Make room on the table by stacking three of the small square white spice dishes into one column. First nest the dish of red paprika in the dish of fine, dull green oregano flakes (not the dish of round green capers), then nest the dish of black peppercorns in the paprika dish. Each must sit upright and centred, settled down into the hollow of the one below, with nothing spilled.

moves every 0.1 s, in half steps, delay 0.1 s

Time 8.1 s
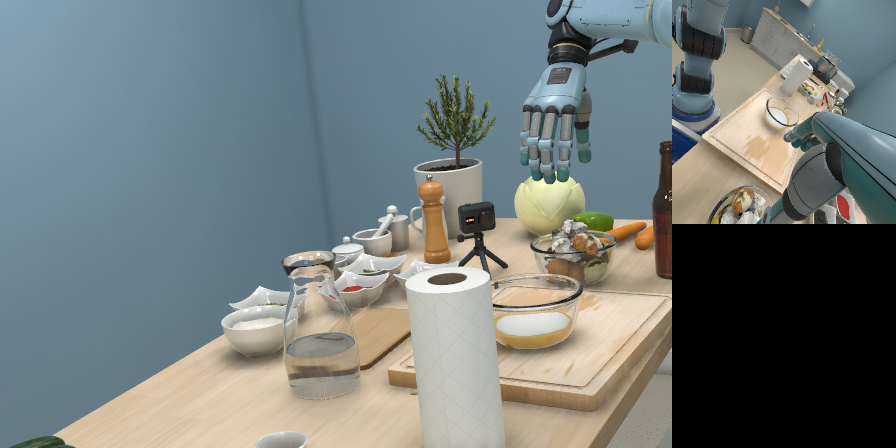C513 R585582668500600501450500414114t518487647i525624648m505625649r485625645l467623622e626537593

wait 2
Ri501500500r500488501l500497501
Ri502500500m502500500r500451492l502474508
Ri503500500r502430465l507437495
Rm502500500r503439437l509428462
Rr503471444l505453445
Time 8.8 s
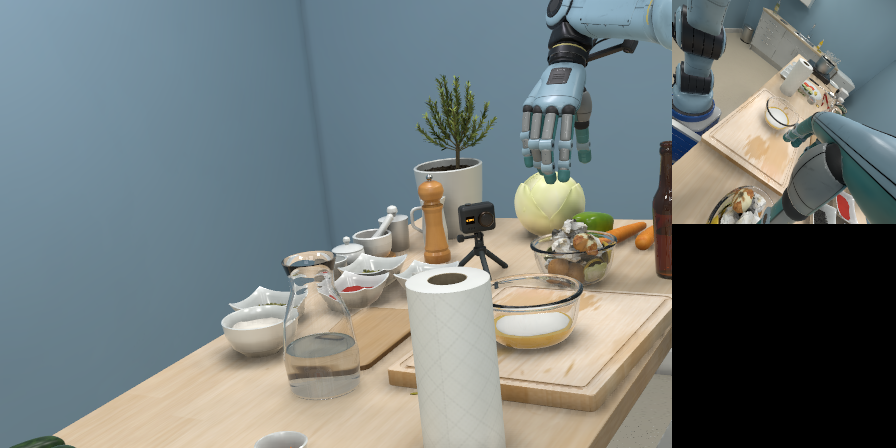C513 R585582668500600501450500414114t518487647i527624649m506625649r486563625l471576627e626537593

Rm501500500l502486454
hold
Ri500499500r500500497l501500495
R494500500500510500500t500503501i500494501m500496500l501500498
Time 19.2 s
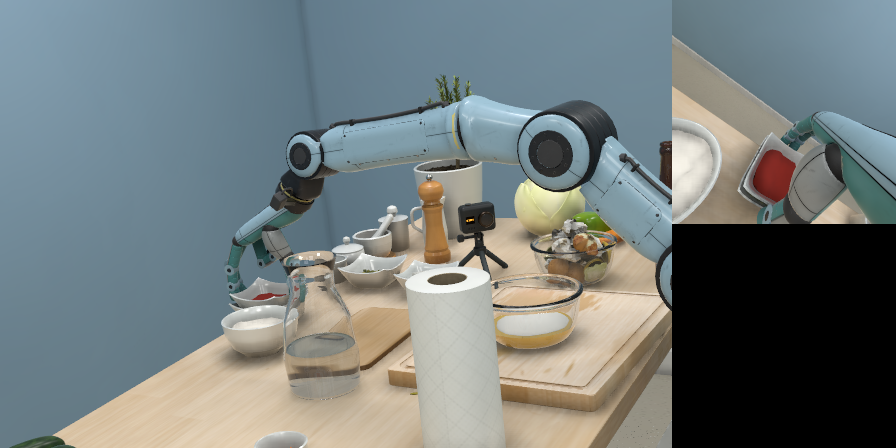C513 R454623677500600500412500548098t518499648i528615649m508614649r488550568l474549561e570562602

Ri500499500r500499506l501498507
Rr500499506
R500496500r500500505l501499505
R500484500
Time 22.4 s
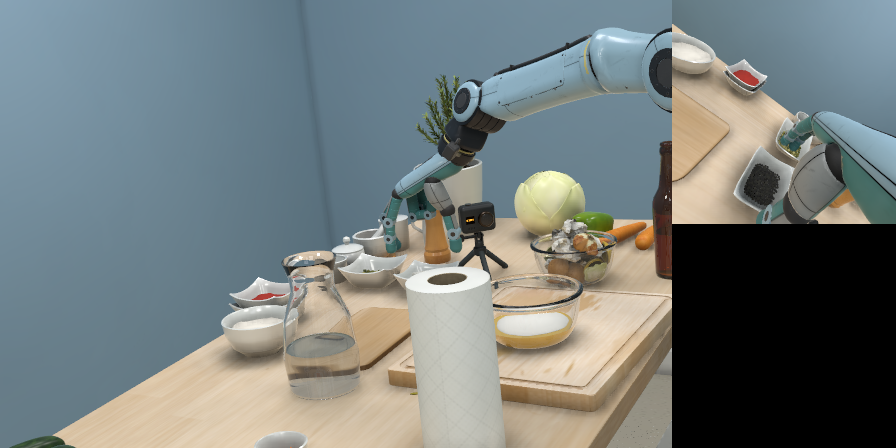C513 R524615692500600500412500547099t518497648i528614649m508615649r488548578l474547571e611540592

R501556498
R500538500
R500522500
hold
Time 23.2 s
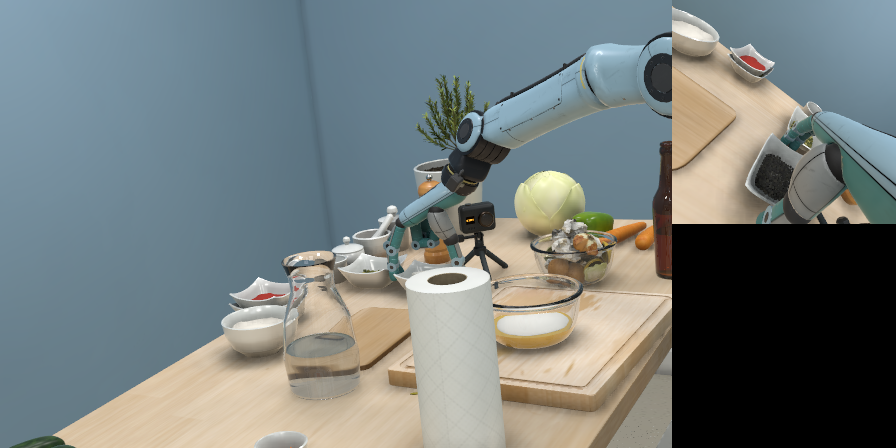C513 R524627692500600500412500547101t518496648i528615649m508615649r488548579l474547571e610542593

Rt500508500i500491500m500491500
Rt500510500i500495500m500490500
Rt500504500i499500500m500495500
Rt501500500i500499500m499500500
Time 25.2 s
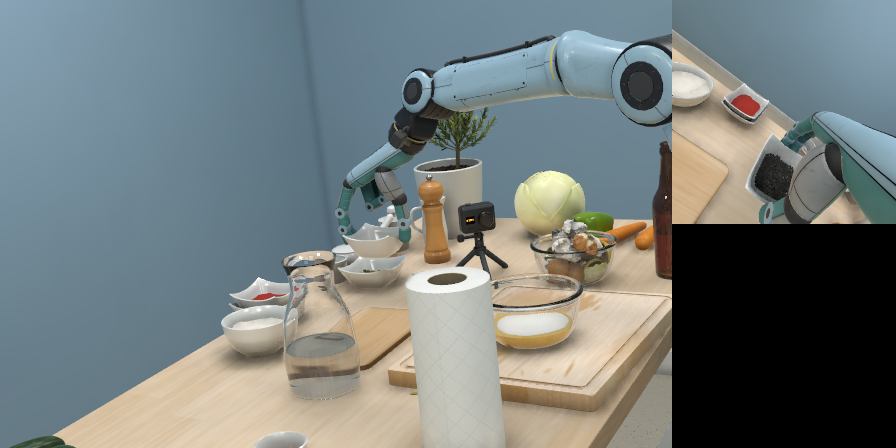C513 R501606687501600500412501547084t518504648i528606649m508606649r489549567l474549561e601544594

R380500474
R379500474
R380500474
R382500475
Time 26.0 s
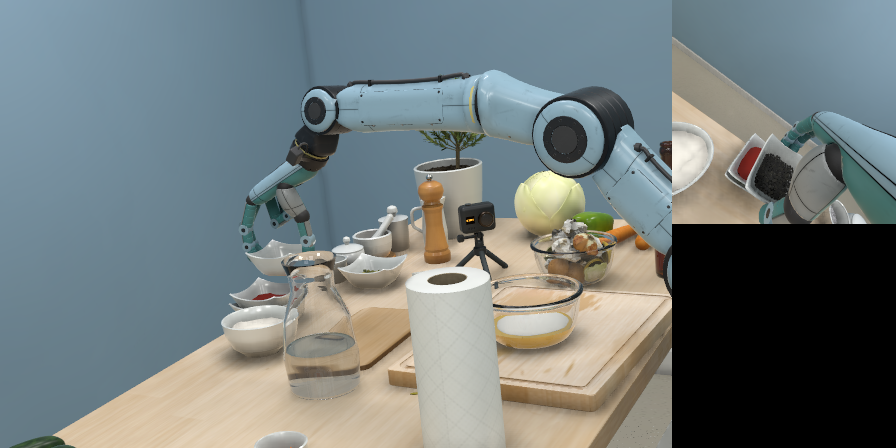C513 R460607678500600500412500547084t518504648i528606649m508606649r488551567l474550560e574559601

R475528493
R492518498
hold
R500502500
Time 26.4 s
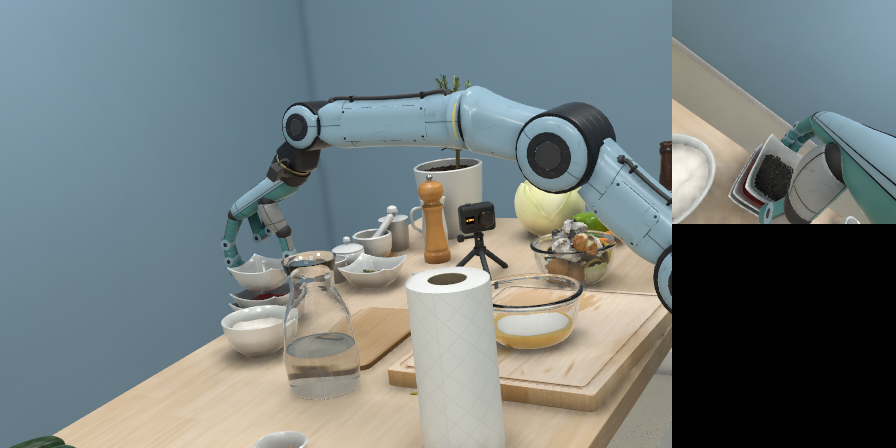C513 R454612677500600500412500547084t518504648i528606649m508606649r488551567l474550560e570563602

hold
hold
hold
hold
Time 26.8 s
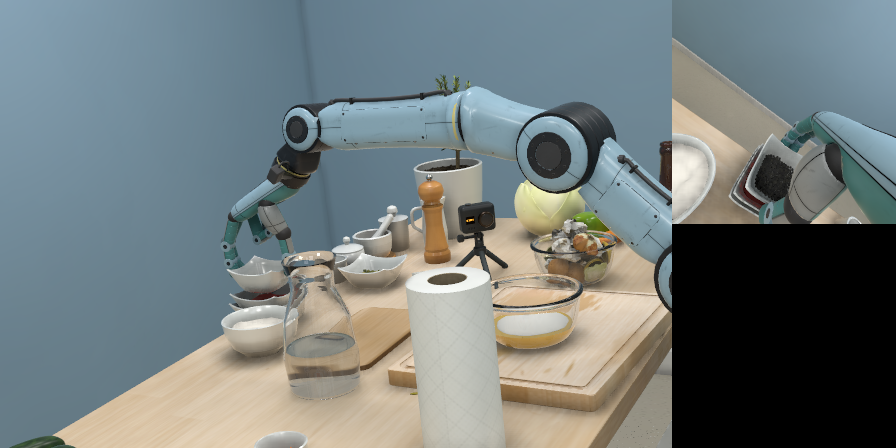C513 R454612677500600500412500547084t518504648i528606649m508606649r488551567l474550560e570563602

R500500500
R500504500
R500508500
R498512499500502500500
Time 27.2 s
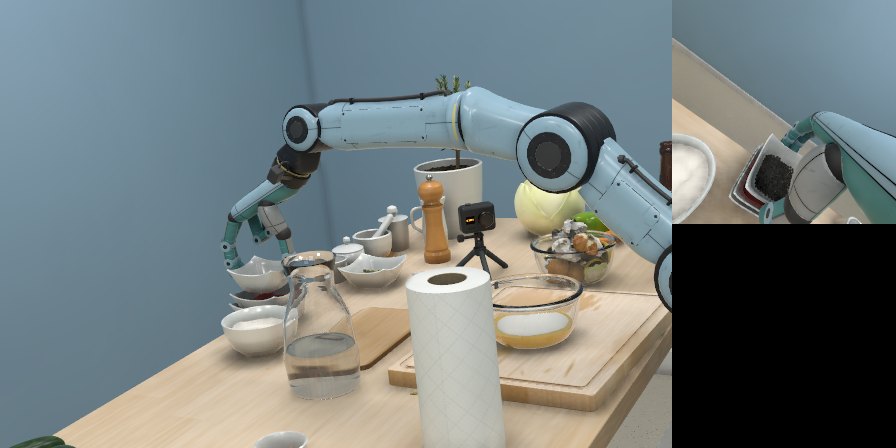C513 R454613677500600500412500547084t518504648i528606649m508606649r488551567l474550560e570563602

R498512499
R498512499
R500510500500502500500
R500510500
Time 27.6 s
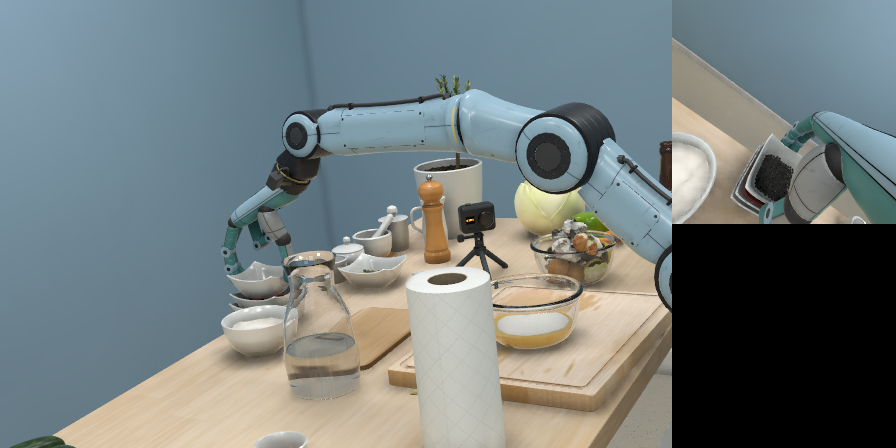C513 R454615677500600500412500547084t518504648i528606649m508606649r488551567l474550560e570563602

R500510500
R500512500
R502512501
R502512501
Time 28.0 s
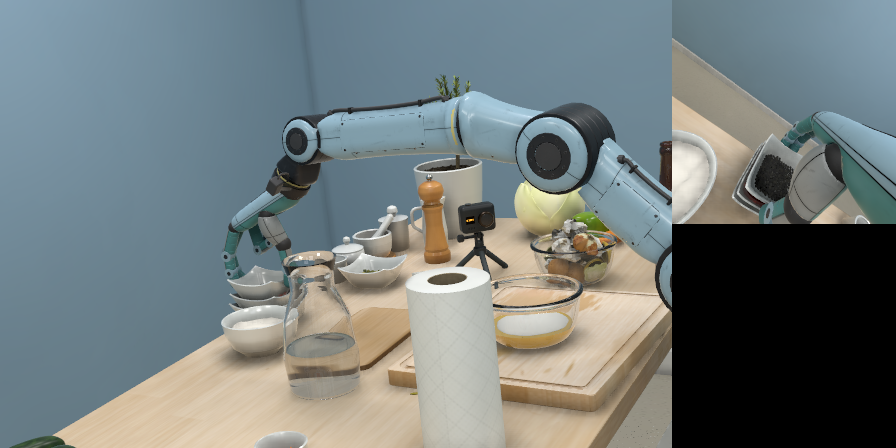C513 R453617677500600500412500548084t518504648i528606649m508606649r488551567l474550560e570563602

R502510501
R500506500
hold
hold
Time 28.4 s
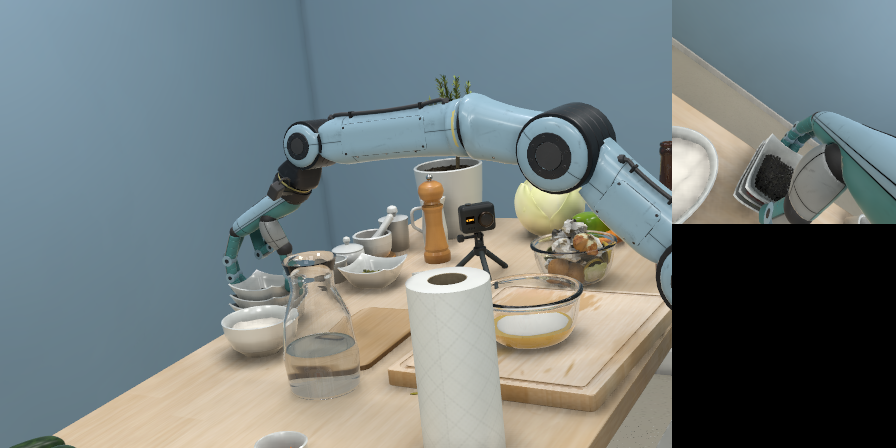C513 R454619677500600500412500548084t518504648i528606649m508606649r488551567l474550560e570563602

hold
hold
R500502500t501513500i500494500m500494499
Rt500504500i500498500m500498500
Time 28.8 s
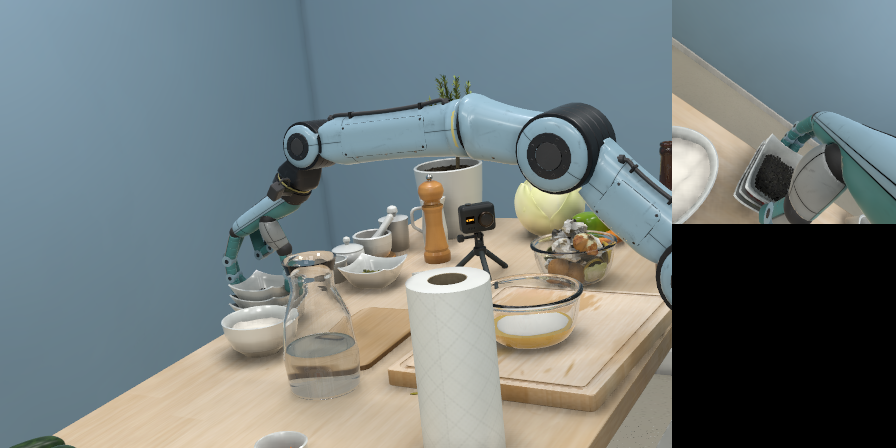C513 R454619677500600500412500548083t518504648i528606649m508606649r488551567l474550560e570563602

Rt500499500i500501500m500501500
hold
Ri500501500m500501500
Rt500499500i500501500m500501500
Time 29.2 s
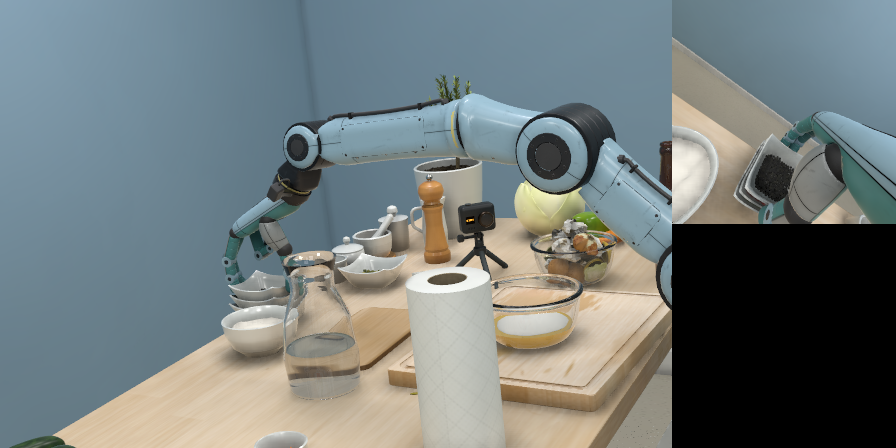C513 R454619677500600500412500548087t518502648i528607649m508607649r488551567l474550560e570563602

Rt500498500i500503500m500503500
Rt500493500i500508500m500507500r500499502l501498502
Rt500493500i500508500m500508500r500499505l500499504
Rt500496500r500499504l501497505
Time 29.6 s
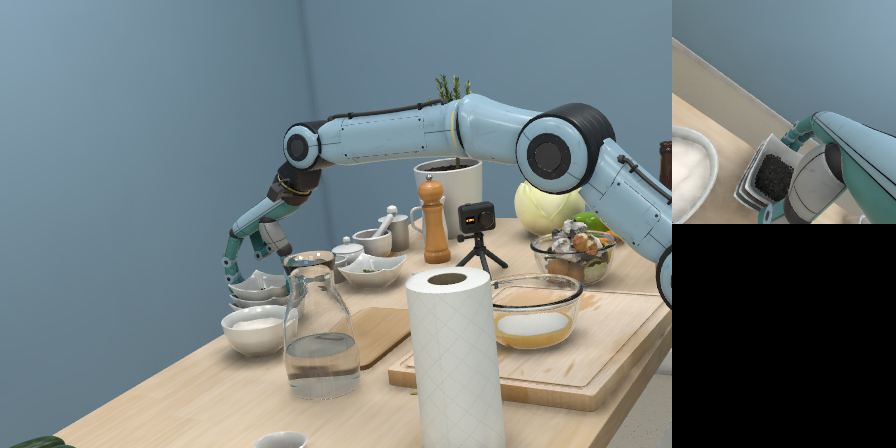C513 R454619677500600500412500548093t518500648i528611649m508610649r488551567l474549561e570563602

Rr500498507l501499506
Rr500500505l500500504
R500496500r500501504l500500504
R500486500r500500502
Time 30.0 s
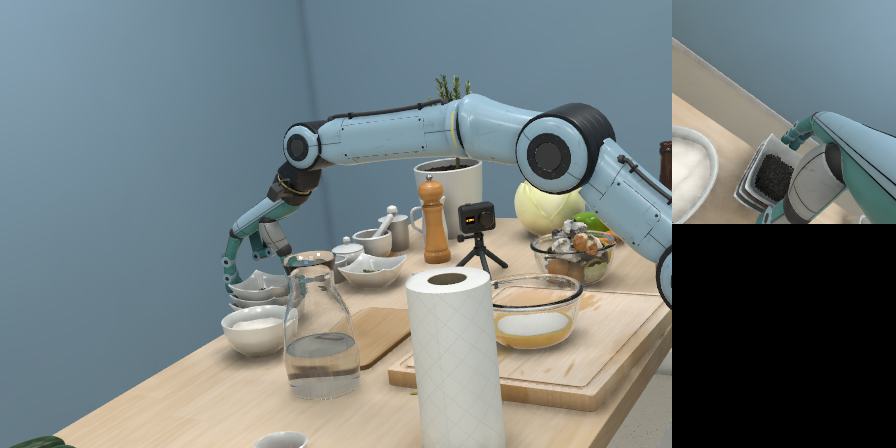C513 R454619677500600500412500548103t517495648i528616649m508616649r488549575l474547568e570563602

R500470500r500500502l501499503
R502444499
R507420498r500499502
R524398488
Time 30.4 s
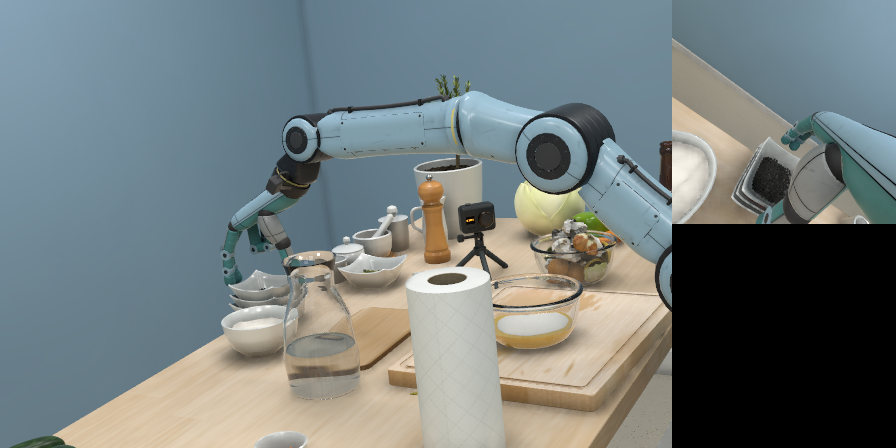C513 R454615677500600499412500548103t517495648i528616649m508616649r488549577l475546571e570563602

R545394475
R564408464
R572428460
R562456466501500498500
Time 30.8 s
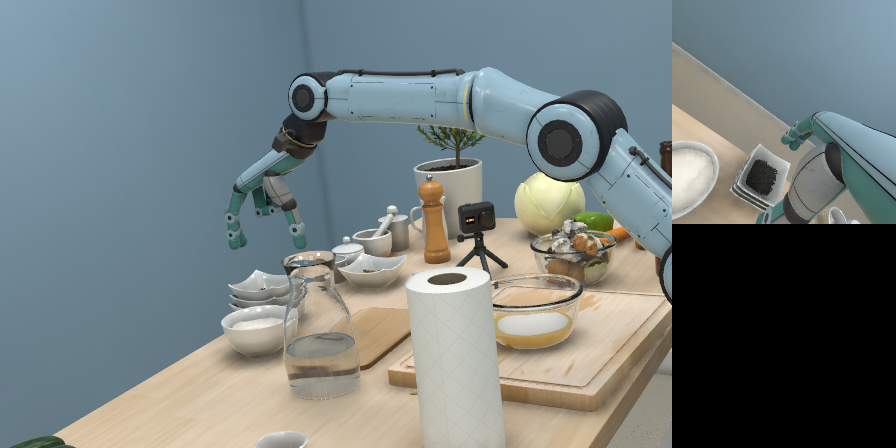C513 R461596673499600500412500548103t517495648i528616649m508616649r488548579l475546571e578555597

R545472475
R525486486
hold
hold
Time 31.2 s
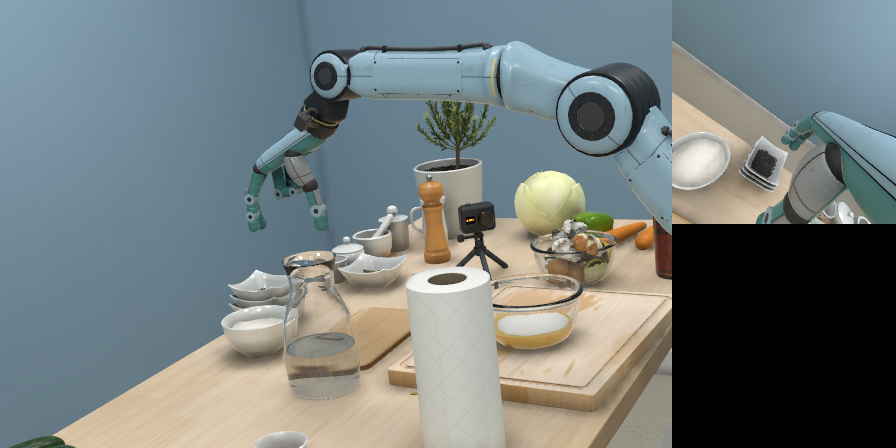C513 R469591669500600500412500548103t517495648i528616649m508616649r488548579l475546571e583550593

hold
hold
hold
hold
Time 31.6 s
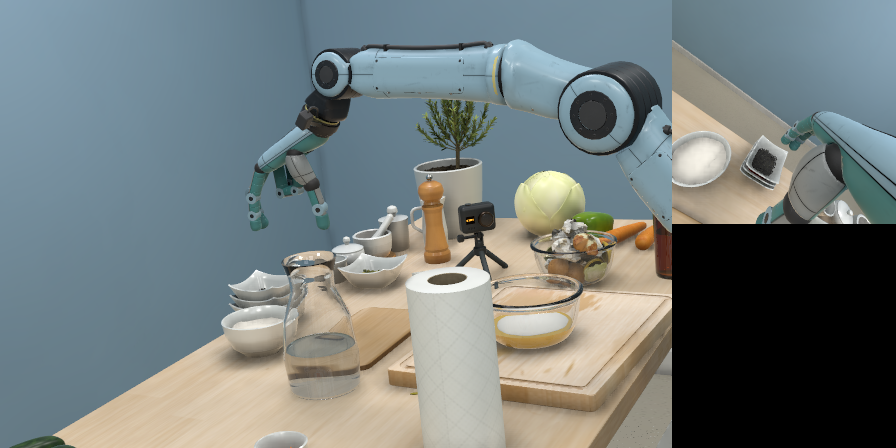C513 R469591669500600500412500548103t517495648i528616649m508616649r488548579l475546571e583550593

hold
hold
hold
hold
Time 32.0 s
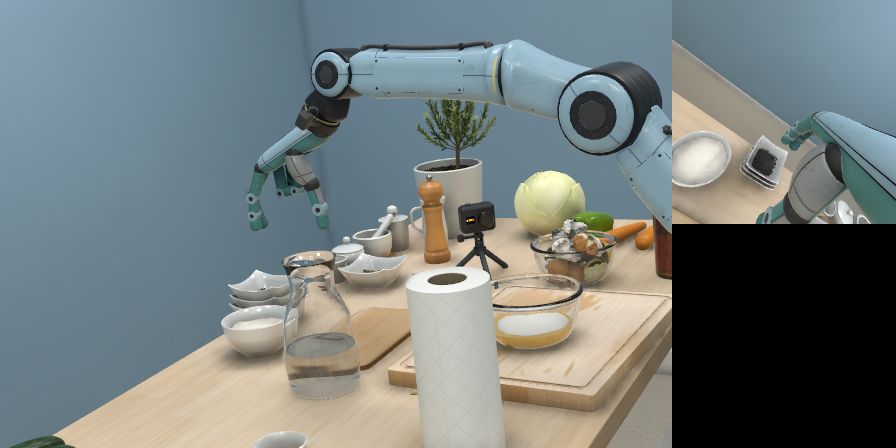C513 R469591668500600500412500548103t517495648i528616649m508616649r488548579l475546571e583550593

hold
hold
hold
hold
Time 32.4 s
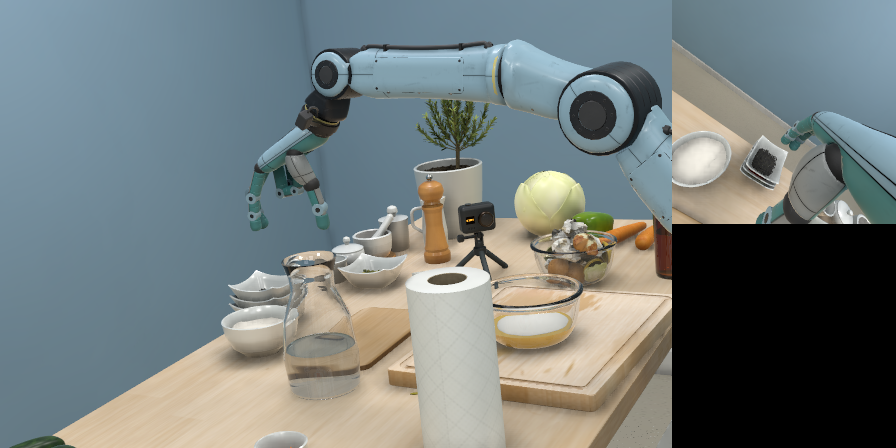C513 R469591668500600500412500548103t517495648i528616649m508616649r488548579l475546571e583550593

hold
hold
hold
hold
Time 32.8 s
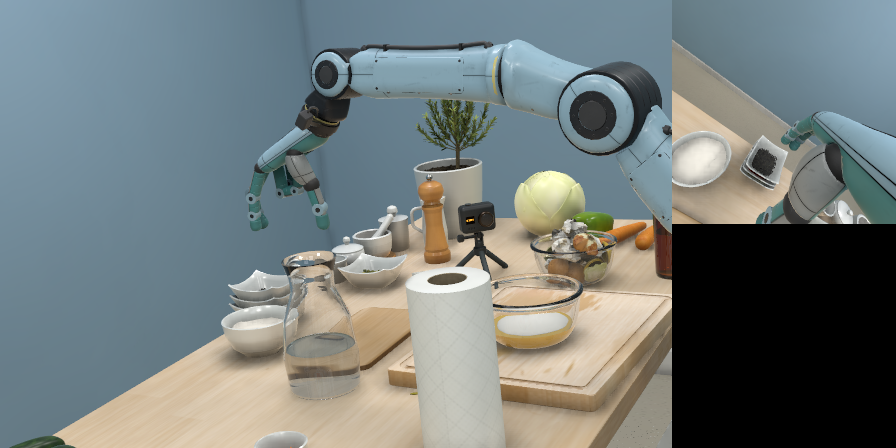C513 R469591668500600500412500548103t517495648i528616649m508616649r488548579l475546571e583550593

hold
hold
hold
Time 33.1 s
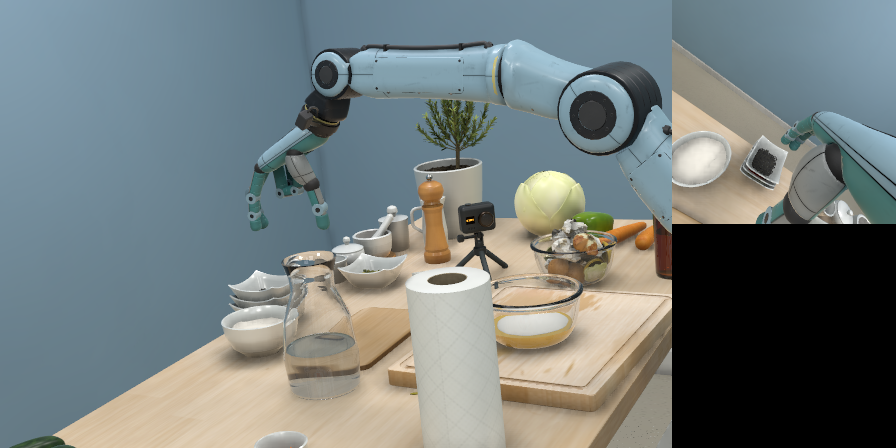C513 R469591668500600500412500548103t517495648i528616649m508616649r488548579l475546571e583550593

hold
hold
hold
hold
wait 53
done
